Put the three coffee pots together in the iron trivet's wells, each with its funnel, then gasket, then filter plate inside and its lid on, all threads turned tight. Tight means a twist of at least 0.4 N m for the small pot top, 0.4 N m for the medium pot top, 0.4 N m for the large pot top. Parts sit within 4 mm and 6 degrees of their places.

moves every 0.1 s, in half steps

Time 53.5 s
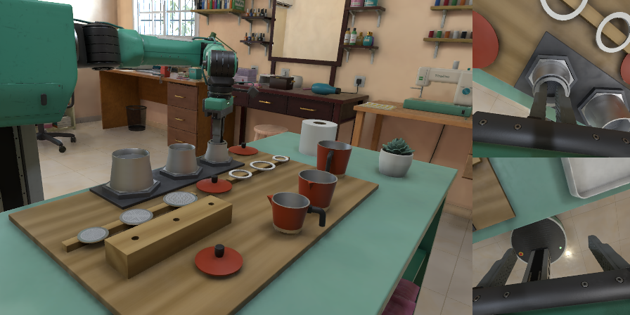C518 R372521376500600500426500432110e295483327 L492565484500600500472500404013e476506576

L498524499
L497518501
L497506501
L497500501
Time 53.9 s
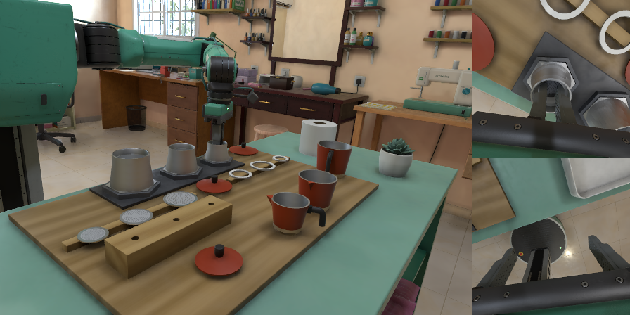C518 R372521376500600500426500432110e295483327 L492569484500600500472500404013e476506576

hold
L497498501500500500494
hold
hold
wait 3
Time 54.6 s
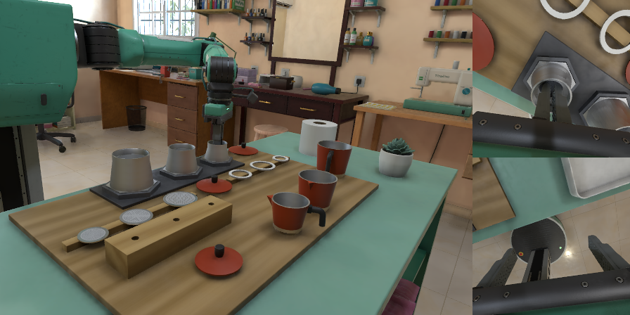C518 R372521376500600500426500432110e295483327 L492569484500600500472500404005e476506576

L497474501
L502452501
L518454505
L538472510
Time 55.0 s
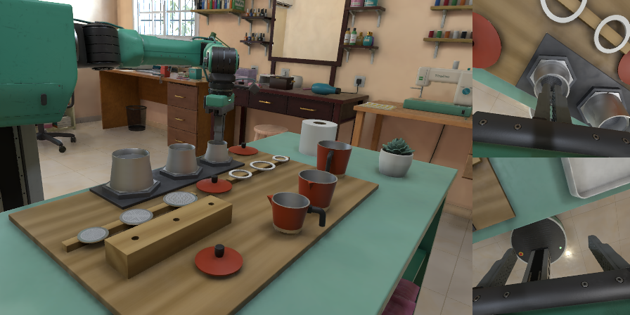C518 R371521376500600500426500432110e295483327 L494562484500600500472500404005e476506576

L565492516
L585504521500500500495
L593512523
L595516524
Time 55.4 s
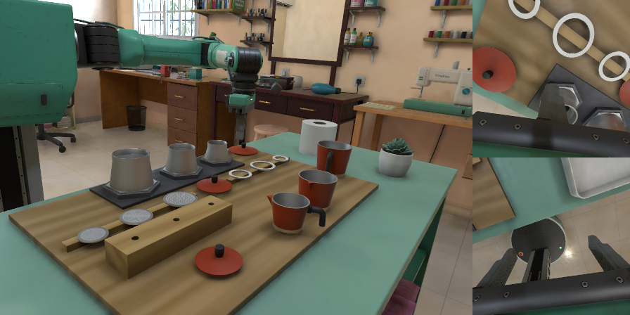C518 R372521376500600500426500432110e295483327 L510562488499600500472500404000e477505575

L595516524
L593516523
L591518522
L583522520
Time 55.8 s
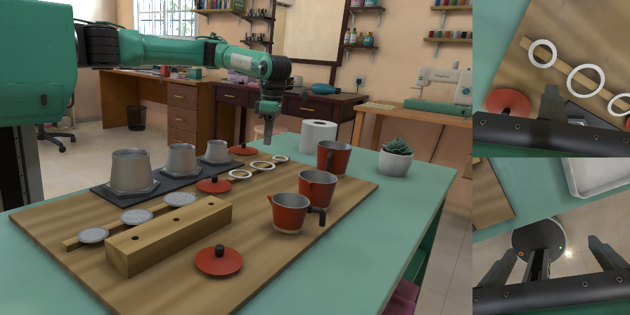C518 R372521376500600500426500432110e295483327 L531567493499600500472499404000e480505571

L560524516
L535526508
L513516505
hold
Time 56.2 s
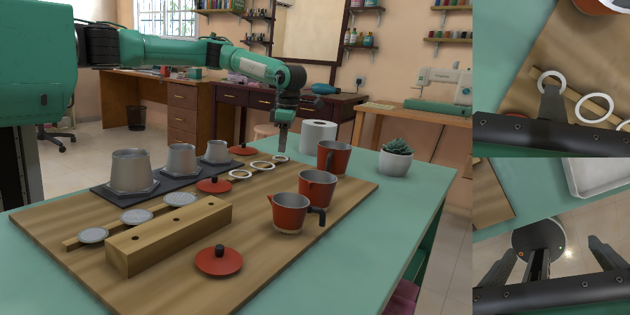C518 R372521376500600500426500432110e295483327 L540572495499600500472500404000e483505568

hold
hold
hold
L495512497
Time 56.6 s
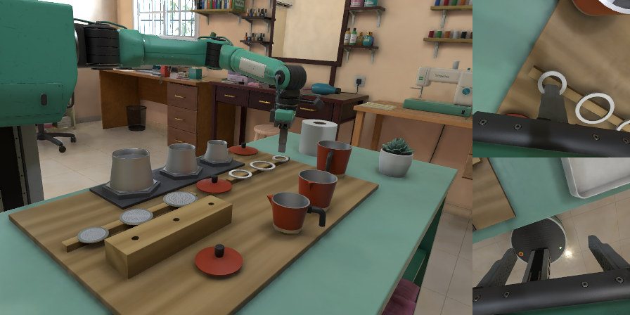C518 R372521376500600500426500432110e295483327 L540572495499600500472500404000e483505568

L493524496
L495526497
L497518498
L497510501
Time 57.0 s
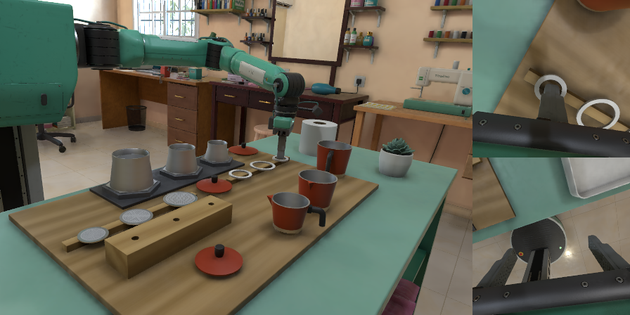C518 R372521376500600500426500432110e295483327 L539577494499600500472500404000e483505567

L497502501501500498513
hold
L498496499
hold
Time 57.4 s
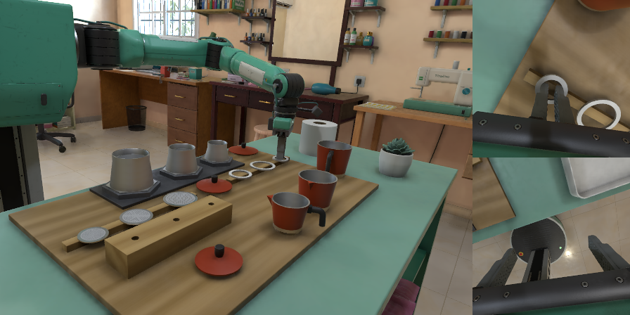C518 R372521376500600500426500432110e295483327 L540578494500600500472500404010e483505567

hold
hold
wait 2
L497488501
L495476502
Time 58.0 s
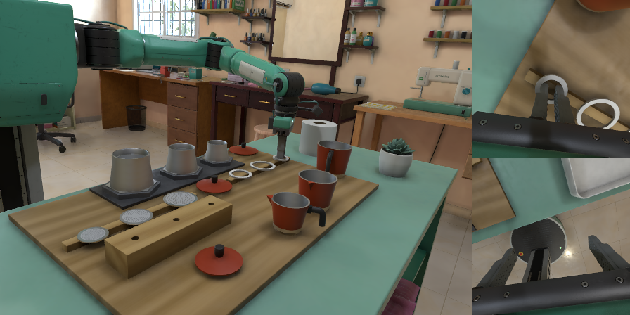C518 R372521376500600500426500432110e295483327 L540576494500600500472500404010e483505567

L485466498
L469462494
L443462486
L419460481
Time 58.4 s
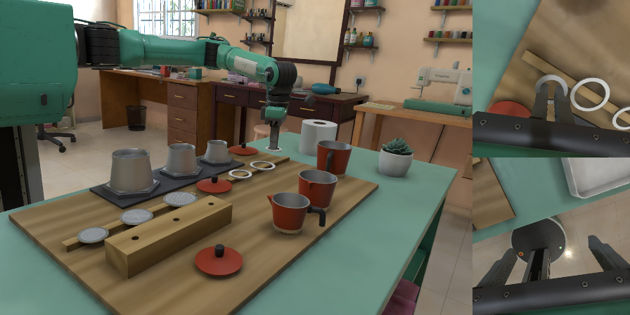C518 R372521376500600500426500432110e295483327 L531569492500600500472500404010e481505570

L406462479
L402464479
L398466477499500502500
L397468478
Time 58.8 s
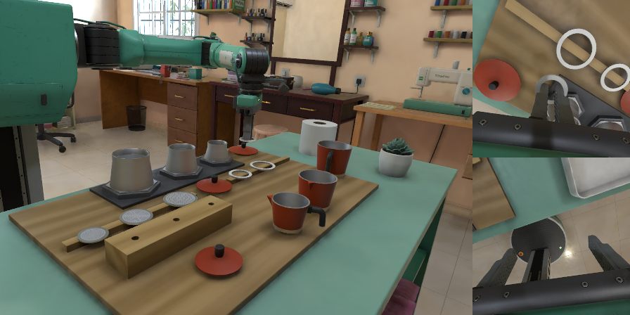C518 R372521376500600500426500432110e295483327 L511562488500600500472500404010e477505575

L400470478
L408476480
L428492485
L450506490
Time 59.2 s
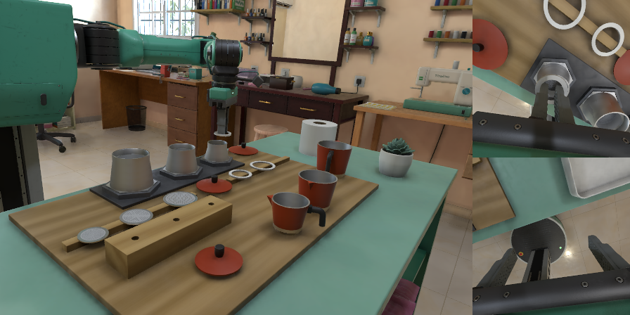C518 R371521376500600500426500432110e295483327 L494558484500600500472500404010e476505576

L473508494
hold
hold
hold
L497510501
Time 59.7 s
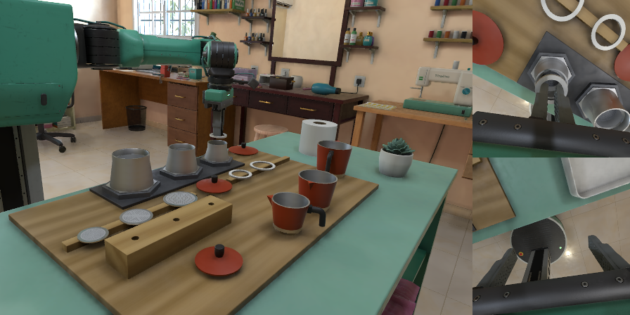C518 R372521376500600500426500432110e295483327 L492559484500600500472500404010e476505576

L497524501
L497526501
L499520502
L499518502
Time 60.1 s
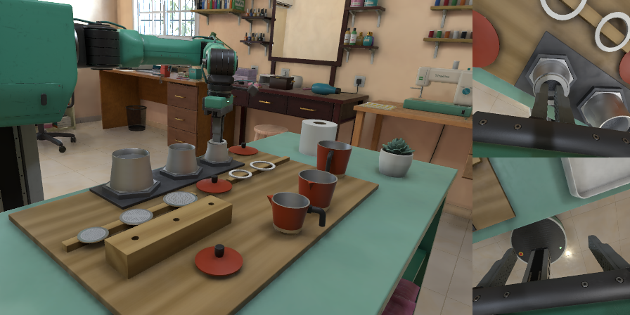C518 R372521376500600500426500432110e295483327 L492565484500600500472500404010e476505576

L497516501
L497510501
L497504501
hold
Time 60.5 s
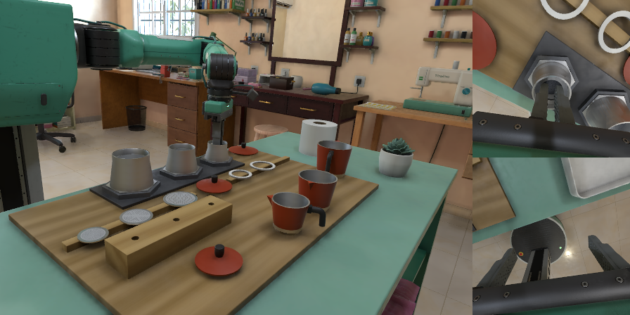C518 R372521376500600500426500432110e295483327 L492567484500600500472500404010e476505576

hold
L497498501500500500495
L497498501500500500495
hold
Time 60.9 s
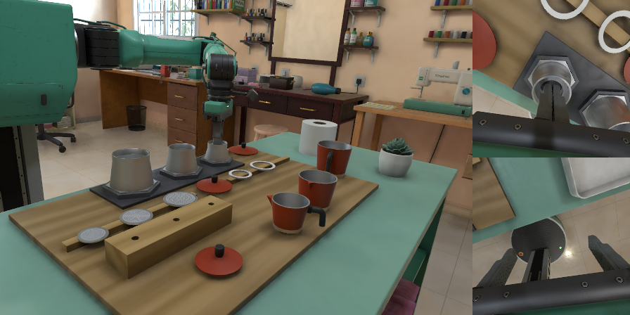C518 R372521376500600500426500432110e295483327 L492567484500600500472500404001e476505576

hold
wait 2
L498482499
L499466497
L511466481
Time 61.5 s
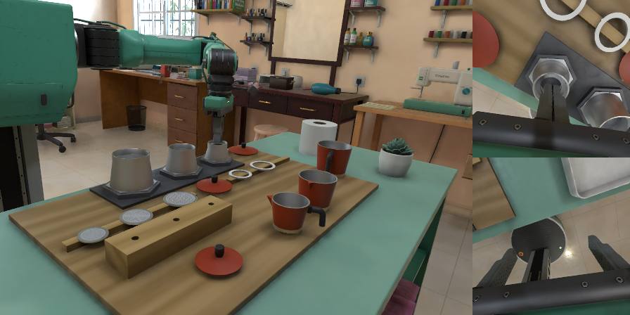C518 R372521376500600500426500432110e295483327 L492563483500600500472500404001e476505576

L523478460500500500509
L540498433
Re500500500 L553516415e562490415
L556528410
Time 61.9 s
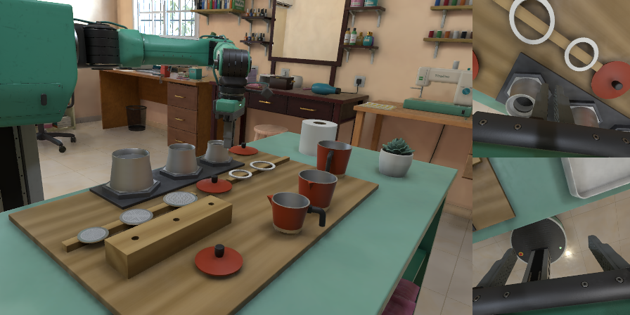C518 R372521376500600500426500432110e295483327 L502564468499600500472500404010e486504563

L553530415
L536534437
L522532462
L509520484
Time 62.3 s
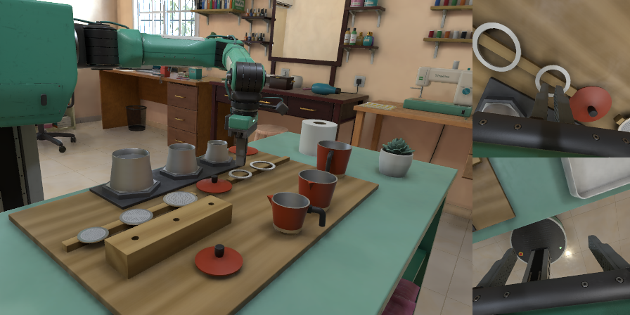C518 R372521376500600500426500432110e295483327 L509571456499600500472500404010e494504548

L502506497
hold
hold
hold
L497512501
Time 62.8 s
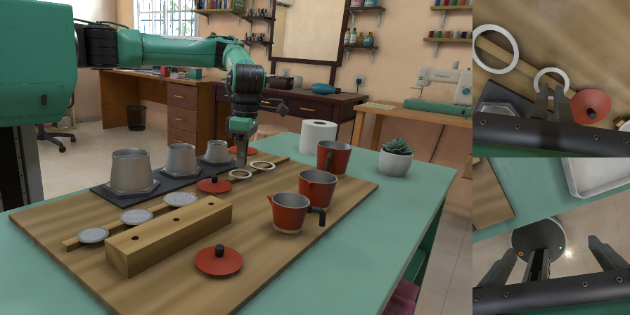C518 R371521376500600500426500432110e295483327 L509572456500600500472500404010e494504548

L496526500
L496528500
L498520499
L499510502
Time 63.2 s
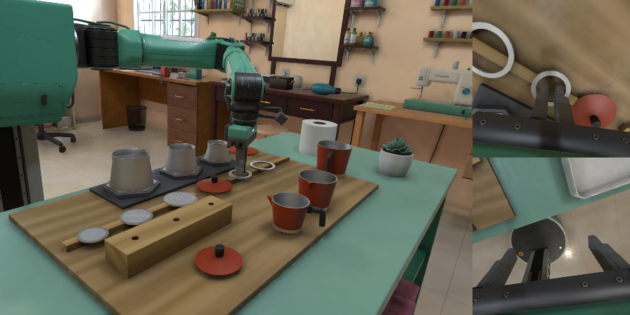C518 R372521376500600500426500432110e295483327 L509577456500600500472500404010e494506547

L497504501500500500516
L497498501
hold
hold
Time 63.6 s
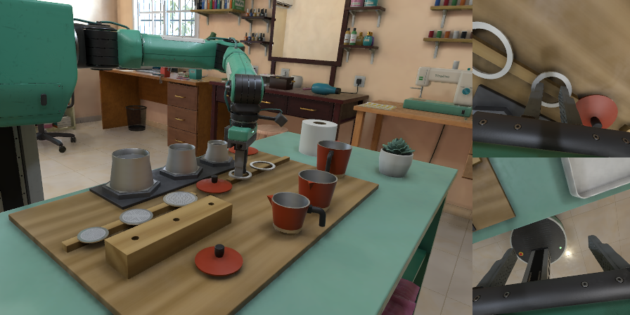C518 R371521376500600500426500432110e295483327 L509578456499600500472500404024e494506547

hold
hold
L499488502
L497476501
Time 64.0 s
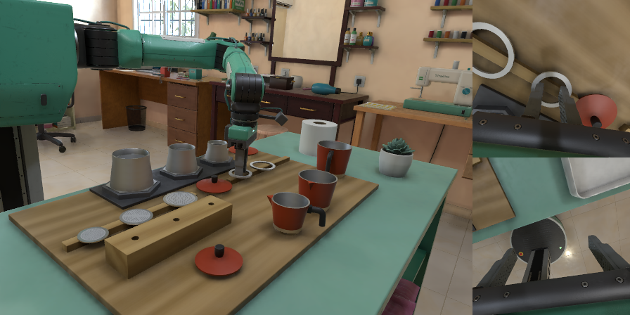C518 R372521376500600500426500432110e295483327 L509576456499600500472500404024e494506547

L491460500
L479448500
L453438501
L425436503e495482509
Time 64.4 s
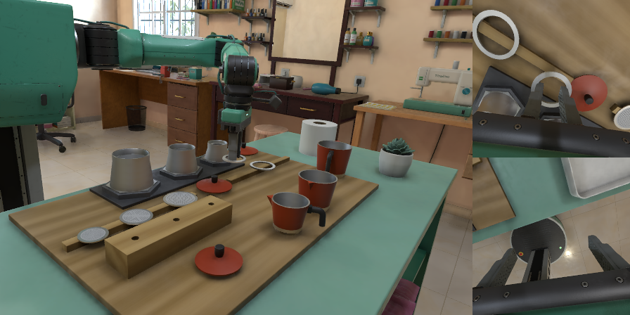C518 R372521376500600500426500432110e295483327 L502565456500600500472500404024e494504549

L404442503e497482505
L394452504e499486502
L392462503500500500500
L397470504
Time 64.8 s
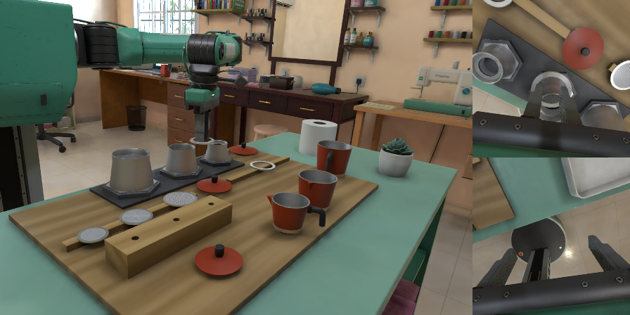C518 R371521376500600500426500432110e295483327 L480556457501600500472500404024e493501550

L416488503
L443506502
L471508502
L490502501
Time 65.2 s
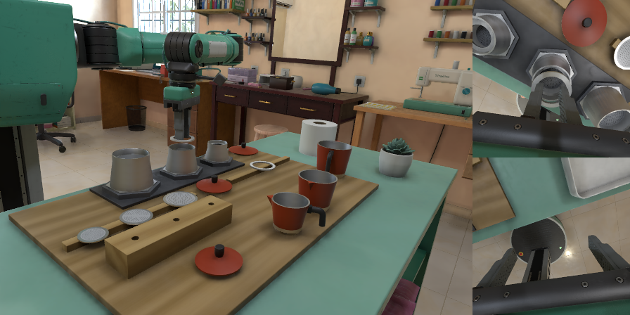C518 R371521376500600500426500432110e295483327 L470556458500600500472500404024e494500548

hold
hold
L498514499
L498528499
L497528501
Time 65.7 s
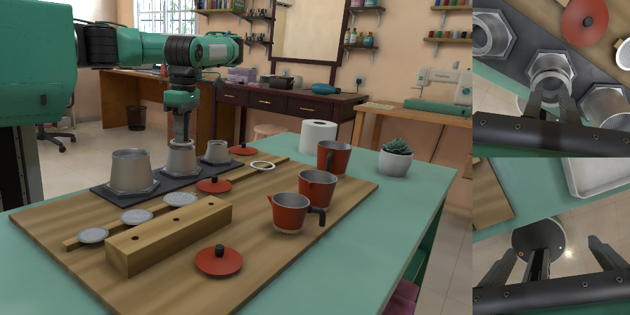C518 R371521376500600500426500432110e295483327 L470559457500600500472500404024e494501548

L499522502
L497518501
L497518501
L499514502
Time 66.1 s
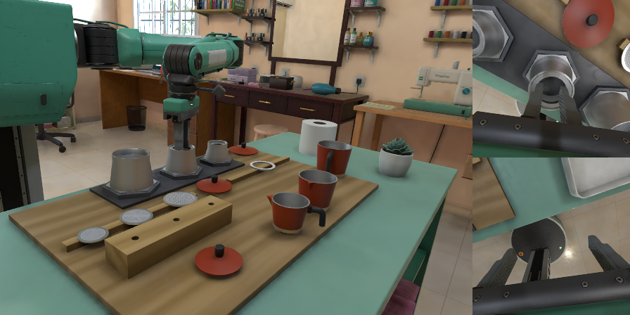C518 R371521376500600500426500432110e295483327 L470564457500600500472500404024e494503547

L499504502
L497500501
L497500501500500500490
hold
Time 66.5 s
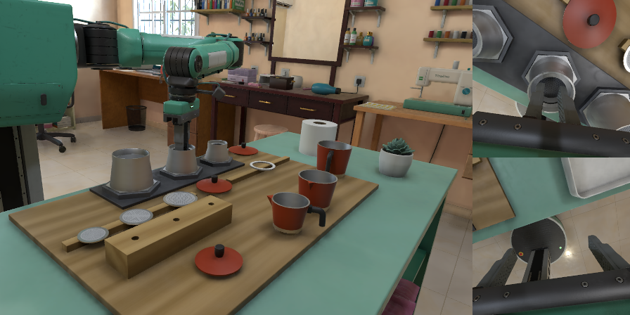C518 R371521376500600500426500432110e295483327 L470565457500600500472500404014e494503547

hold
hold
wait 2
L499480502
L503462502
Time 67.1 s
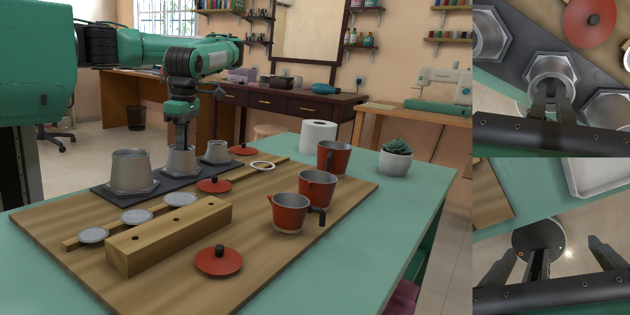C518 R372521376500600500426500432110e295483327 L471563458500600500472500404014e494503548

L520462509
L544476516
L572496527
L595510535500500500508
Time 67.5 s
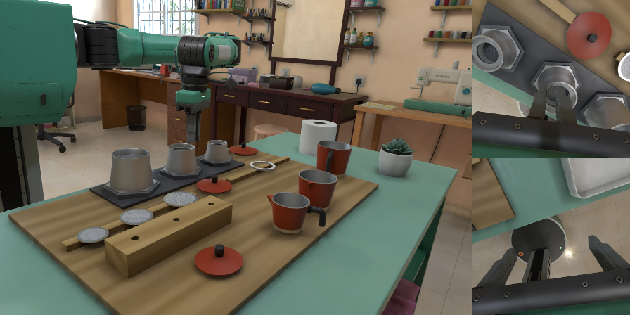C518 R371521376500600500426500432110e295483327 L480558460500600500472500404014e492502553

L604520540
L605522539
L605522539
L603520538e492500514
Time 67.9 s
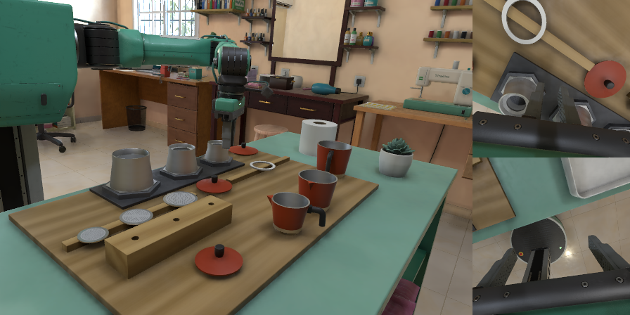C518 R372521376500600500426500432110e295483327 L502563468499600500472500404022e487504561

L601522537e496498507
L595526535e500500500
L572530527e505504496
L544530516e506504494
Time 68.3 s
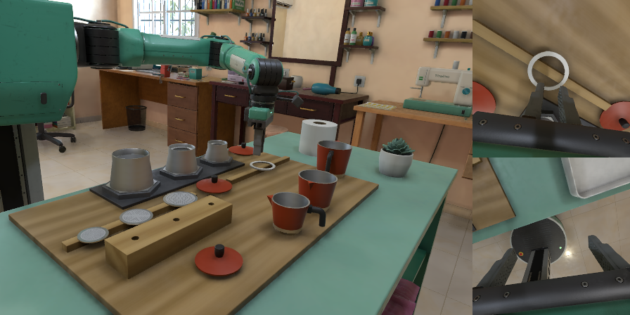C518 R372521376500600500426500432110e295483327 L522569476499600500472500404022e487504562

L519518506e506502494
L503504502
hold
hold
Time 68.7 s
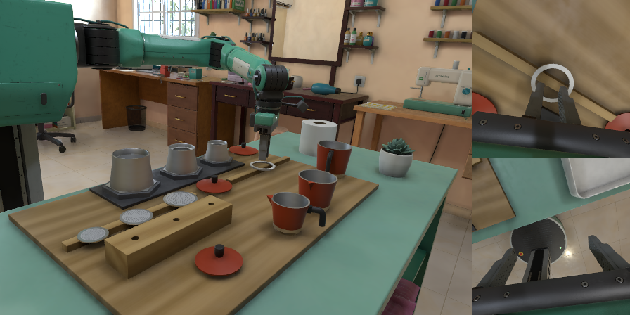C518 R372521376500600500426500432110e295483327 L525572476499600500472500404022e487505561

hold
L497512498
L495526497
L495528497
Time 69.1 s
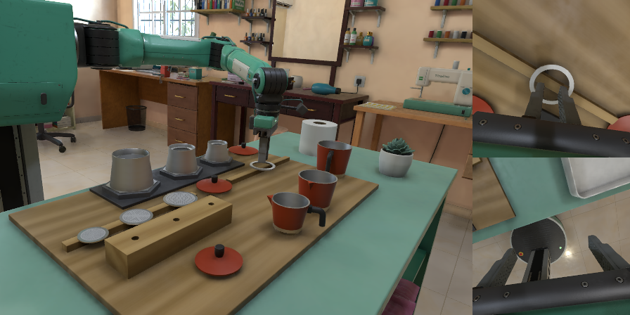C518 R372521376500600500426500432110e295483327 L525575476500600500472500404022e487505561

L497520498
L497510501
L497502501500500500517
hold
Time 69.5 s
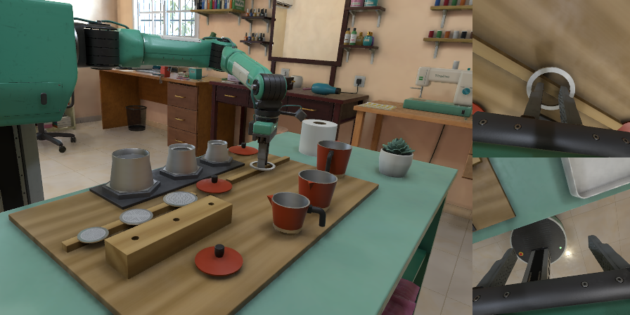C518 R372521376500600500426500432110e295483327 L524578476499600500472500404035e488505560

hold
L499498502
hold
hold
